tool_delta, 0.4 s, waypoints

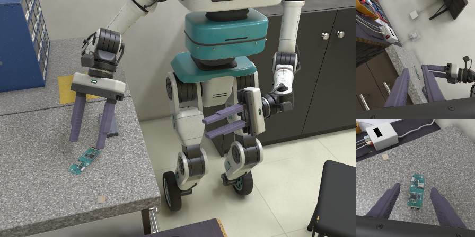R -236 525 623, -21 80 -56, -93 1 37, 70. L 80 516 662, -87 3 -49, -20 -94 29, 30. Camera 581, 0 59 81, 100 1 0

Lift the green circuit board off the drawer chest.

R498501508497497502500 L488475580497503459500
